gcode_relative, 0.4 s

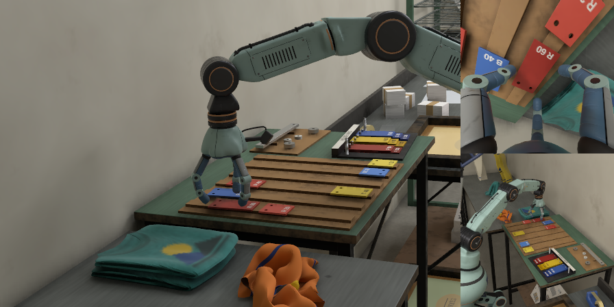R 539 342 42, 0 0 -100, -7 100 0, 78, tips 0 -47 146, 41 23 146, -40 24 146. Base. Camera -177 1688 559, 45 -85 -27, -89 -45 -7

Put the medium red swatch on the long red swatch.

G91 G1 X-0.4 Y0.5 Z-19.5 A0.0 B0.0 C0.3 S78.3
